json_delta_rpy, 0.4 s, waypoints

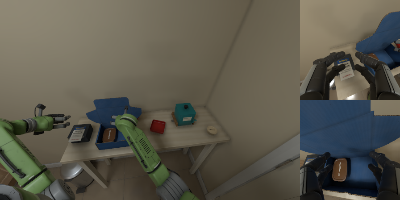R 578 209 178, 64 37 -68, 20 -93 -32, 96, tips 18 -56 147, 18 56 146, -18 56 146, -18 -56 147. L 502 502 262, 75 -13 -64, -17 -98 0, 24, tips 18 20 146, 18 -20 146, -18 -19 146, -18 20 146. Base. Camera 118 5 738, 77 3 -64, 4 -100 0

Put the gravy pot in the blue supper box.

{"right": {"position": {"x": 14.4, "y": -147.3, "z": 29.5}, "rotation": {"roll": -2.5, "pitch": 1.2, "yaw": 2.2}, "index": {"index_x": 0.0, "index_y": 0.3, "index_z": 0.0}, "middle": {"middle_x": 0.0, "middle_y": 0.3, "middle_z": 0.0}, "ring": {"ring_x": 0.0, "ring_y": -0.3, "ring_z": 0.0}}, "left": {"position": {"x": 0.1, "y": 0.7, "z": -0.4}, "rotation": {"roll": 0.0, "pitch": 0.0, "yaw": 0.1}, "thumb": {"thumb_x": 0.0, "thumb_y": -0.4, "thumb_z": -0.2}, "index": {"index_x": 0.0, "index_y": 0.5, "index_z": -0.3}, "middle": {"middle_x": 0.0, "middle_y": 0.4, "middle_z": -0.3}, "ring": {"ring_x": 0.0, "ring_y": 0.0, "ring_z": 0.1}}, "base": {"forward": -0.2, "left": 0.1, "turn_left": 0.0}}
